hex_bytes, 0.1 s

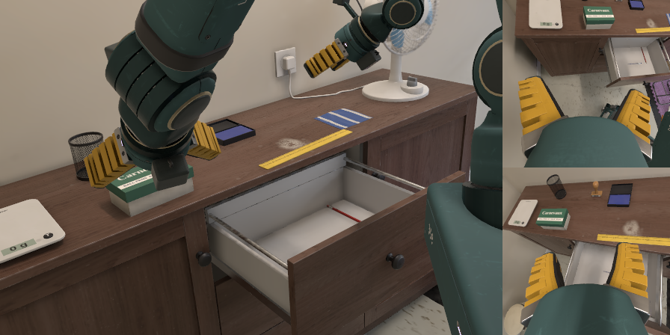R 122 260 1029, -70 61 38, 54 11 84, 71. L -131 235 547, -26 67 70, 93 -3 37, 87. Camera 734, -3 42 91, 100 8 0

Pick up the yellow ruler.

7DF8C18A285A80C795624800800800800800800009
